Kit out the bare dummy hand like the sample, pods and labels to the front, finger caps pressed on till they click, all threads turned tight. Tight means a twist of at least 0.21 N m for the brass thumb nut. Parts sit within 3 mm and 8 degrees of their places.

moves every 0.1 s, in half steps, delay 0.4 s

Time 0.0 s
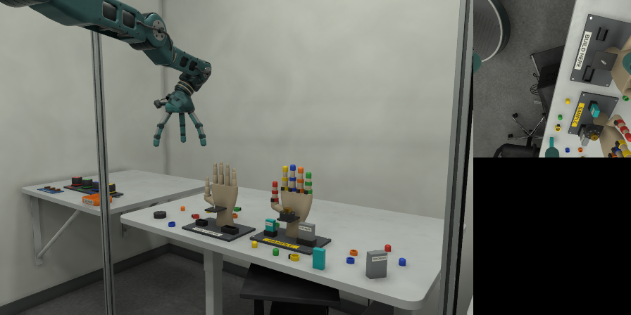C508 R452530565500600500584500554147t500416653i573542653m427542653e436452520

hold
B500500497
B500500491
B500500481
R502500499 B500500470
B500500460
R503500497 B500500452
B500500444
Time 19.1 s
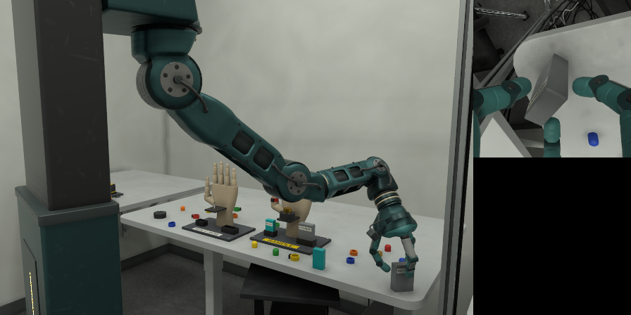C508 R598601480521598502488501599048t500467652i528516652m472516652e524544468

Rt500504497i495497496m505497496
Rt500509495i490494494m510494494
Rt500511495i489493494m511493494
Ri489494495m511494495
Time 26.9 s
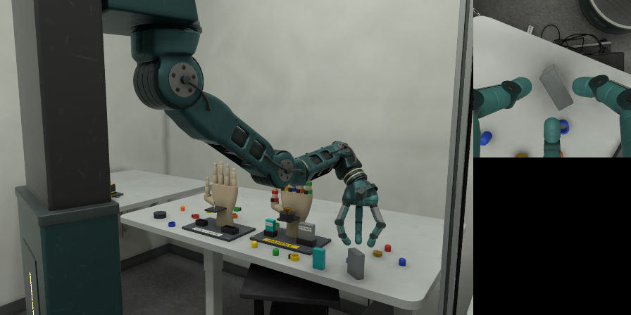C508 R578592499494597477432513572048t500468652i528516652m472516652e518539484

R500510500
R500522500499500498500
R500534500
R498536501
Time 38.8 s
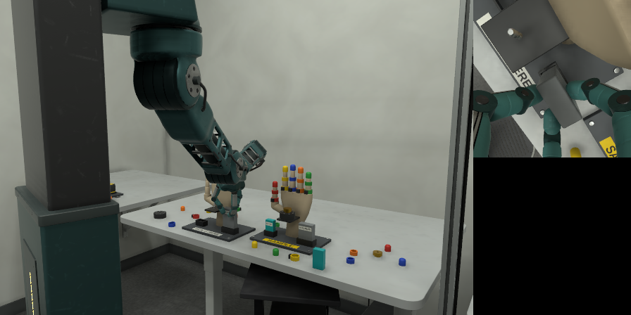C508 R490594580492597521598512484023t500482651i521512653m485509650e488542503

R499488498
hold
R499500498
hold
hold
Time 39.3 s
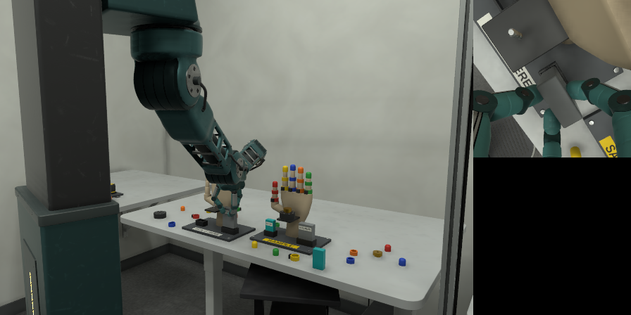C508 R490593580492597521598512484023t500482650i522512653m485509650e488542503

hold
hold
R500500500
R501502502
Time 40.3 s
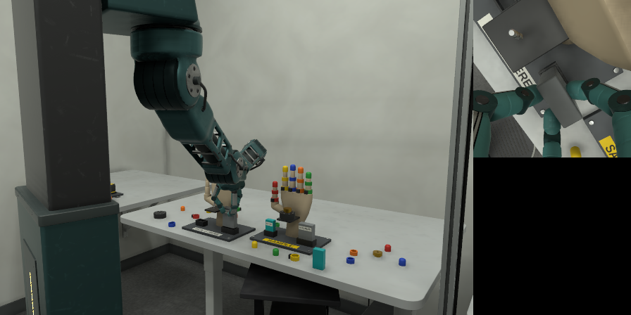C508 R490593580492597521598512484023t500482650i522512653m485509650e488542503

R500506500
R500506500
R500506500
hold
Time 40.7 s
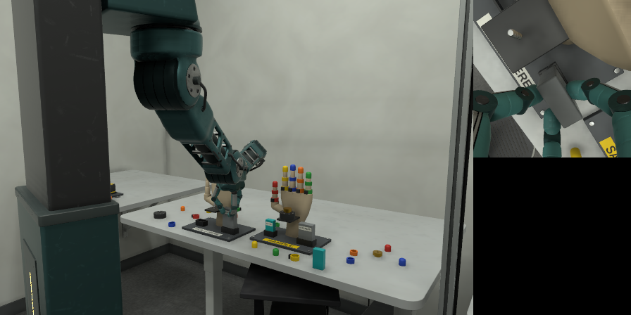C508 R490594580492597521598512484023t500482650i522512653m485509650e488542503

hold
R500502500
R500498500
R500490500498502501500
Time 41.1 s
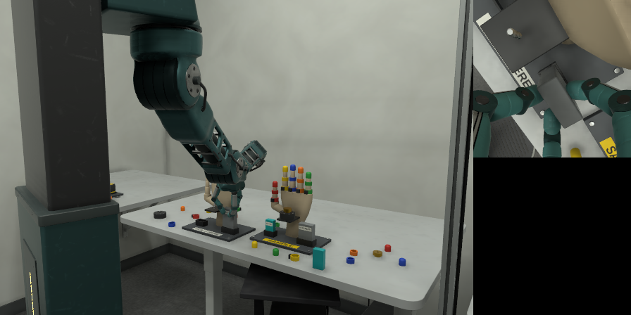C508 R490594580492597522598512484023t500482650i522512653m485509650e488542503

R499486498
R501490498
R501500498
hold
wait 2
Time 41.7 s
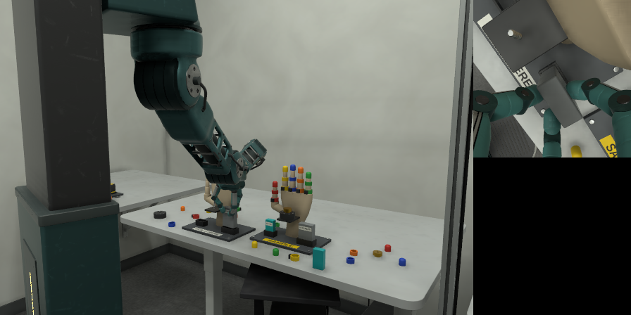C508 R490593580492597521598512483023t500482650i522512653m485509650e488542503

hold
R498500501
R499500502
hold
R501500502
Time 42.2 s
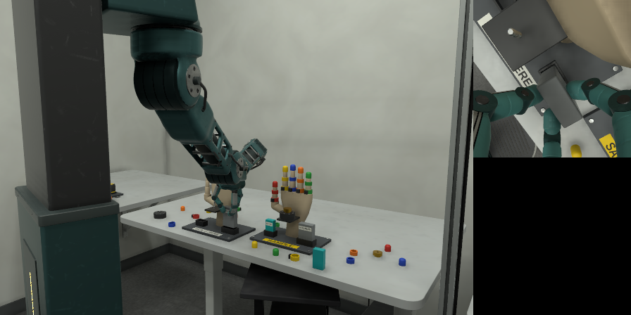C508 R490593580492597521598512483023t500482650i522512653m485509650e488542503

hold
R500502500
R500502500
R500504500
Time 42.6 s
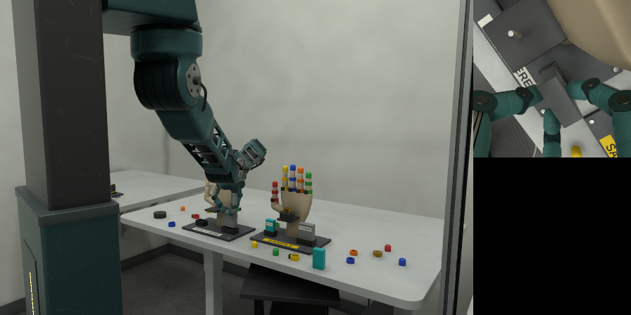C508 R490593580492598521598512483023t500482650i522512653m485509650e488541503

R502504499
R502504499
R500504500
R500504500
R500506500
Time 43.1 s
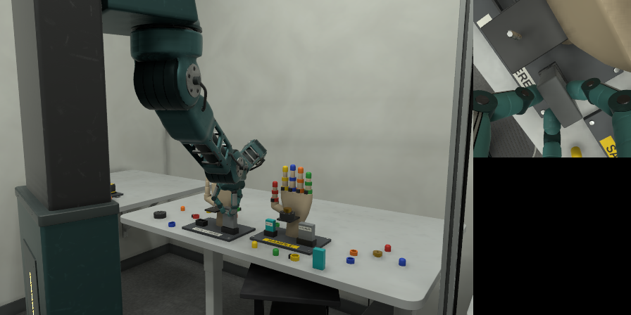C508 R490593580492597521598512483023t500482650i522512653m485509650e488541504

hold
hold
R500500500
R500496500
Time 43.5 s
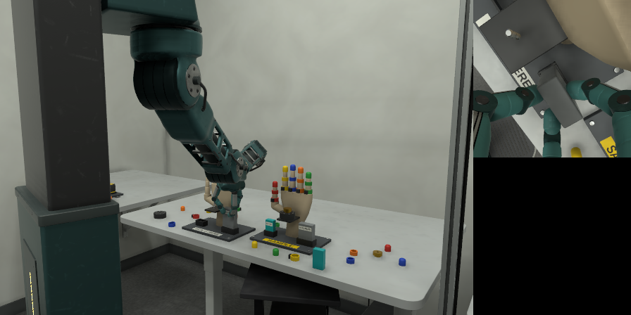C508 R490594580492597521598512483023t500482650i522512653m485509650e488541504

R500490500
R499486498
hold
R499500498
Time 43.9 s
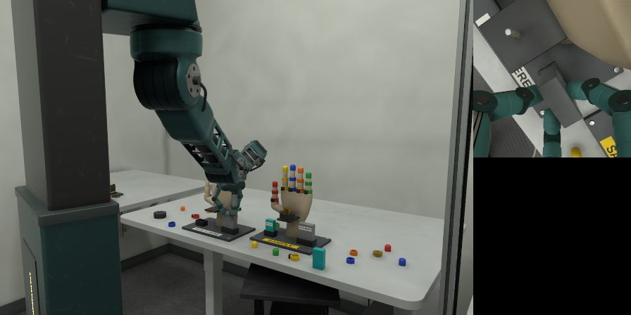C508 R490594580492597521598512483023t500482650i522512653m485508650e488541503

hold
hold
hold
hold
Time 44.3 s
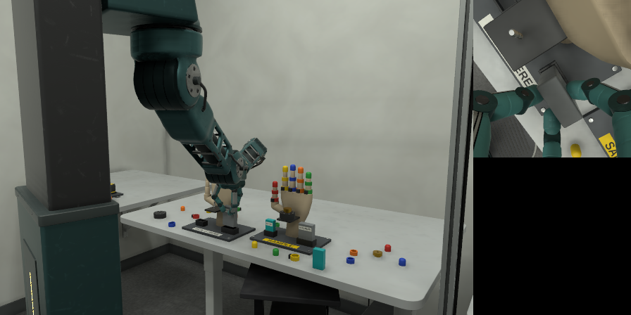C508 R490592580492597521598512483023t500482650i522512653m485508650e488542503

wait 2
R500502500
hold
R500504500
R502504499
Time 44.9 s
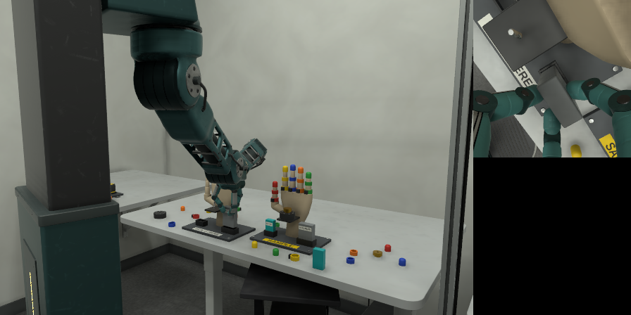C508 R490593580492597521598512483023t500482650i522512653m485508650e488542503

R501504498
R500504500
R500504500
R500504500
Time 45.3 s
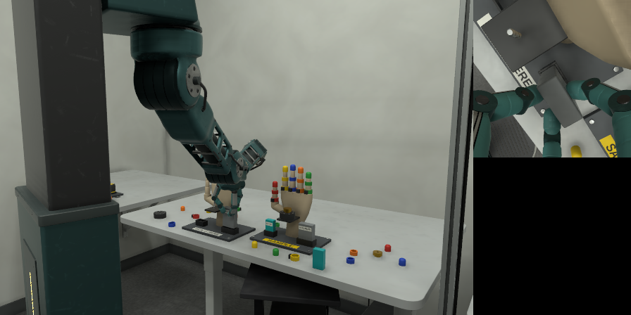C508 R490593580492598521598512483023t500482650i522512653m485508650e488542503

hold
hold
hold
R500500500
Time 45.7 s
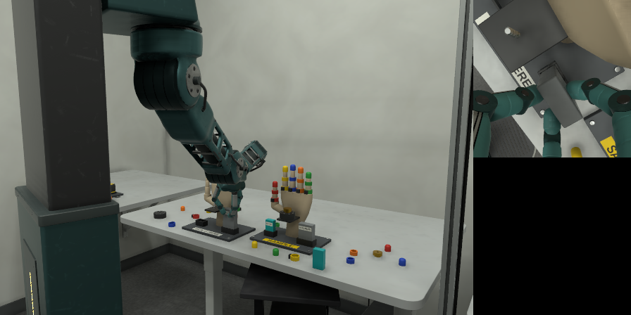C508 R490594580492597521598512483023t500482650i522512653m485508650e488542503

R500504500
R498508501
R498512499
R498512499
R500512500
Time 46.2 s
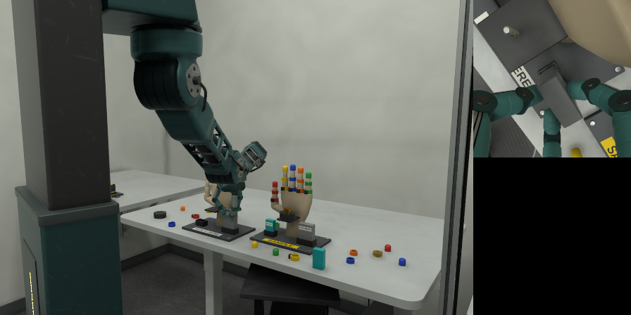C508 R490595580492597521598512483023t500482650i522512653m485508650e488542503

R500510500
hold
hold
hold
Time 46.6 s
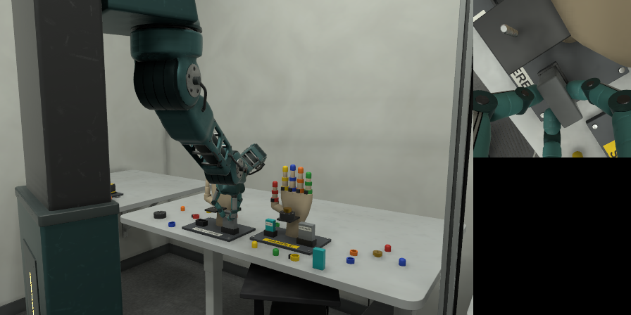C508 R490597580492597521598512483023t500482650i522512653m485508650e488542503

R500500500m507496496
Rt500502499i489493495m503498498
Rt500495501i497498498m496502501
Rt500490502i502501500m491505503
Rt500490502i503502500m490506503
Rt500492501m491505502
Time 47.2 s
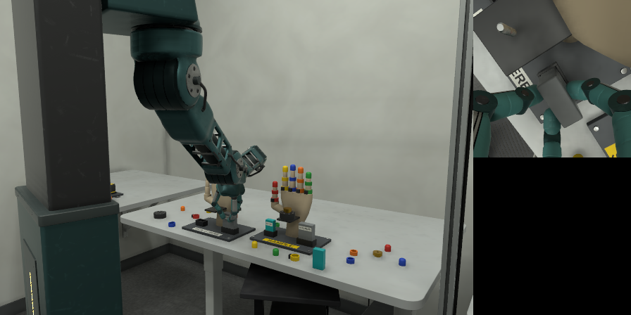C508 R490598580492598521598512483023t500482650i522513653m485509650e488542503

Rt500497500m496502500
Rt500501500m499500500
Rt500501500
hold
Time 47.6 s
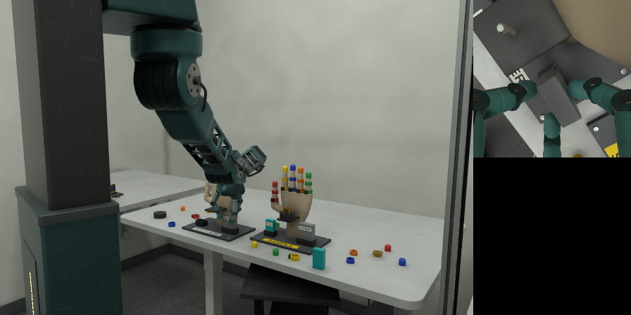C508 R490598580492597521598512483038t500472652i524514653m477513653e488542503

Ri499500500
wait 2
R500486500
R500470500
R500446500
R499430498
R500422500
R502428499t500499500i501501500m499500500
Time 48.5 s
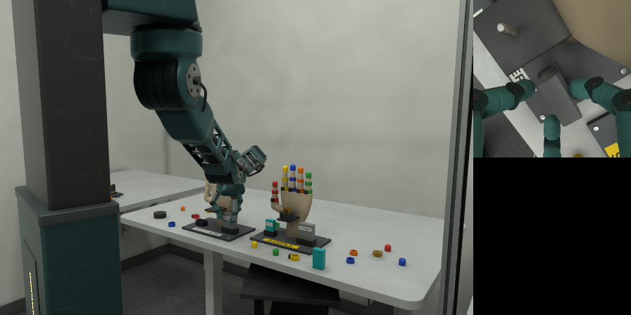C508 R490597580492597521598512483040t500471652i524514653m475515653e488542503

R506444498
R515462493496504501500
R537474483492512502500
R561478473489520505500
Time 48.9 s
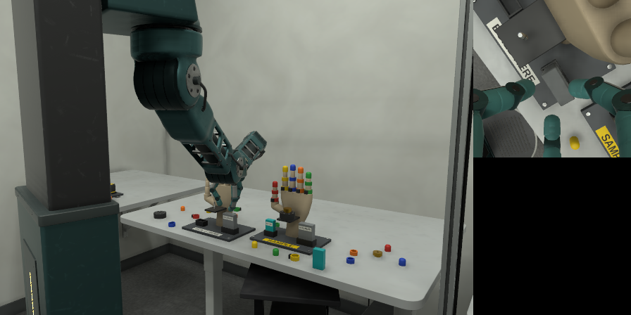C508 R490585580492597521598512483040t500471652i524514653m475514653e488541504

R586482460483530507500
R601484449481536508500
R609484440481540508500
R611482437483542507500
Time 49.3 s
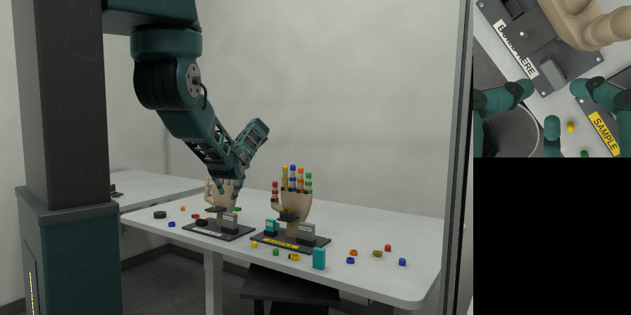C508 R493575578492598519597512479042t500471652i525515653m474515653e491539505

R613480437485546507500
R613480437487548506500
R613480437489550505500
R611480439491554505500
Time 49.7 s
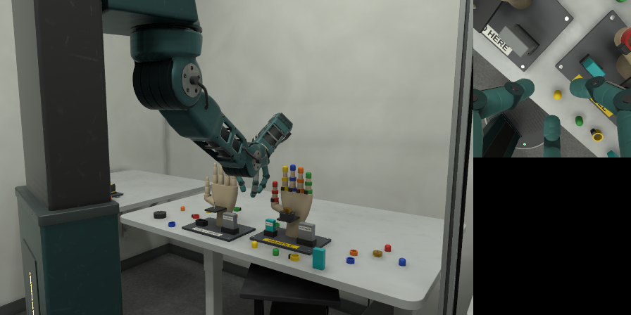C508 R513572568490599509588513455042t500471652i525515653m474515653e501536501

R614482441495556504500
R614486443497558503500
R619492450501560502500
R623496457504560501500
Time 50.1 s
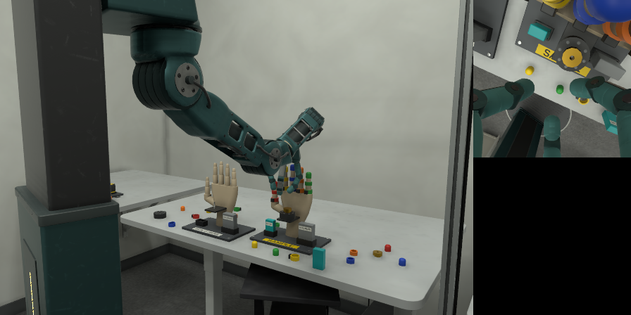C508 R536568555487599504568511427042t500471652i526515653m474515653e513534494

R624502467508558498500
R624504473513556494500
R618508477514552490500
R614508476514548485500
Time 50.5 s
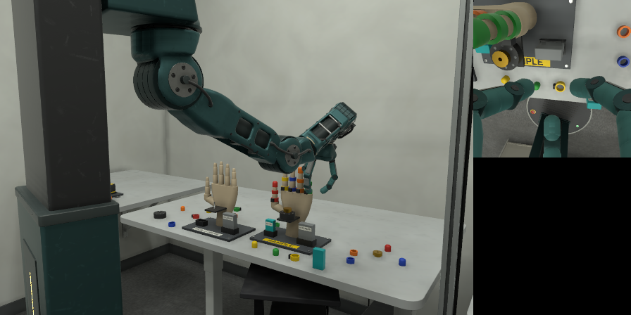C508 R560565544486599507532511406042t500471652i526515653m474515653e524530485

R596506478512540486500
R575504479511532486500
R552502486507520489500
R533502492504512493500
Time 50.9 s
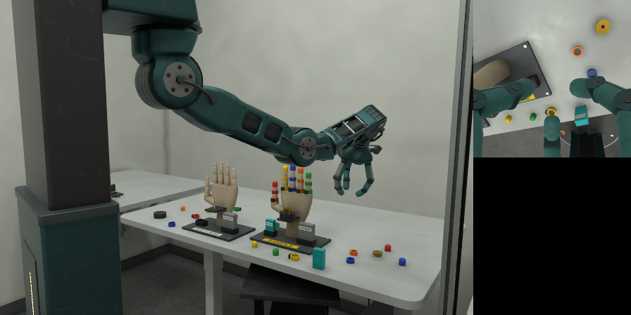C508 R585566538493598519493518402042t500471652i526515653m474515653e532525478

R518500497
hold
hold
R498500501
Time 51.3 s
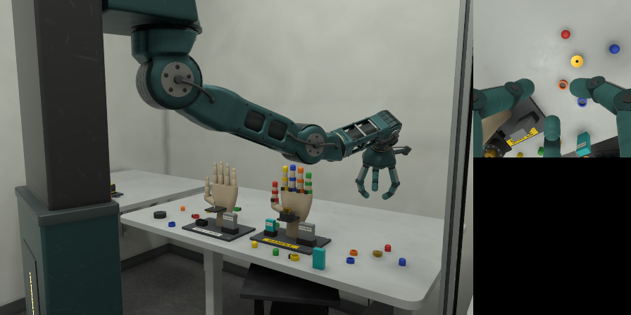C508 R602566534506596526472526408042t500471652i526515653m474515653e535523474

hold
R498500501500502500500
R500506500e498510501
R500518500e500520500
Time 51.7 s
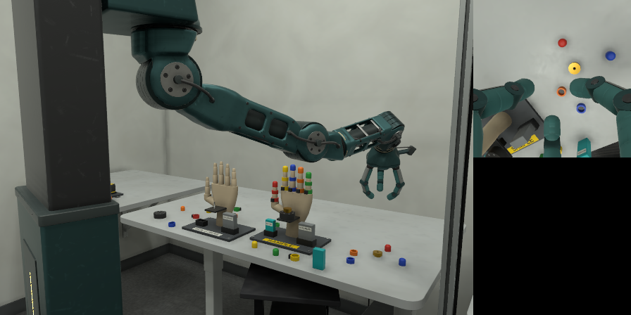C508 R604566534508596526470528409042t500471652i526515653m474515653e535522474

R500534500e500534500
R500546500e500544500
R500556500e500548500
R500556500e499548498
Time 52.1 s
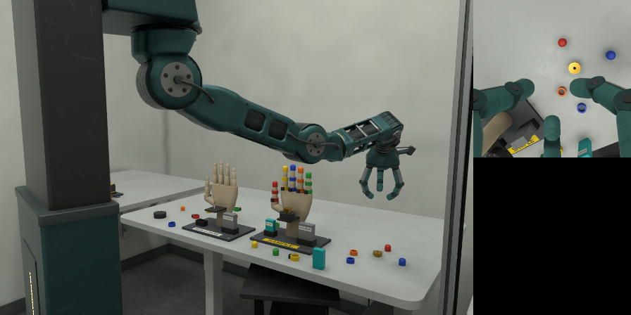C508 R604567534509596526470528409042t500471652i526515653m474515653e535523474

R500550500e500546500
R500544500e500546500
R500544500e500546500
R500544500e500546500
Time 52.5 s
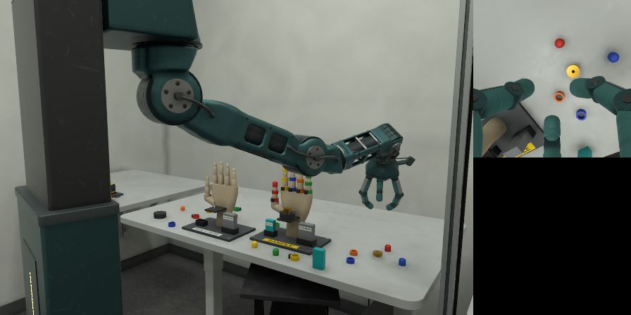C508 R604576534509596526470528409042t500471652i526515653m474515653e535532474

R500546500e500546500
R500546500e500546500
R500546500e500546500
R500544500e500546500
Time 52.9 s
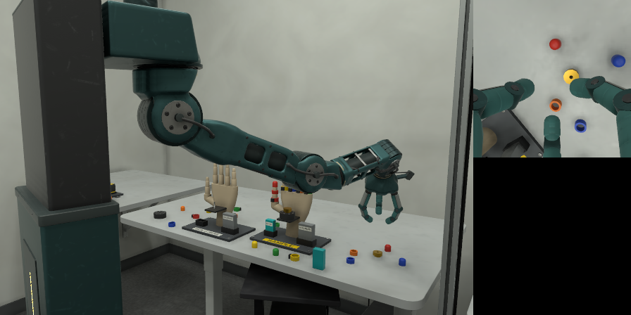C508 R604586534509596526470528409042t500471652i526515653m474515653e535541474

R500542500e500546500
R500534500e500544500
R500520500e500530500
hold
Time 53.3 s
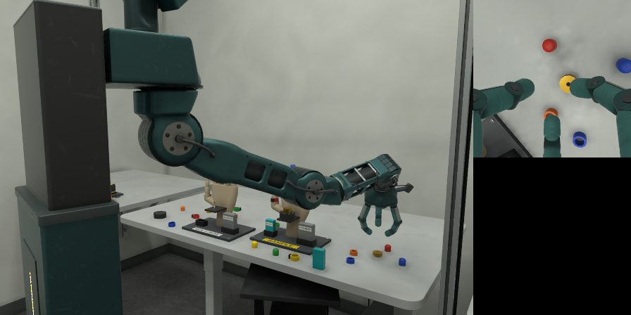C508 R604596534509596526470528409042t500471652i526515653m474515653e535551474

hold
hold
hold
R500508500
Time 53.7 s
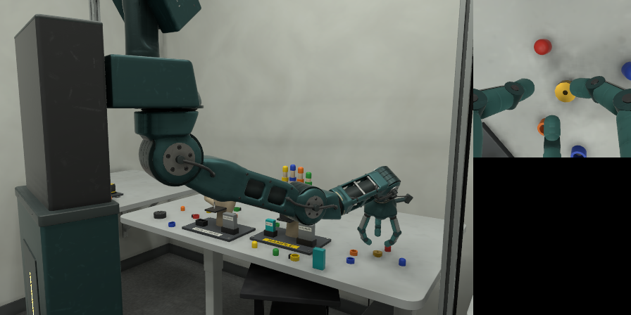C508 R604603534508596526469528409042t500471652i526515653m474515653e535559474

R500516500
R501526502
R501532502500498500500
R501532502
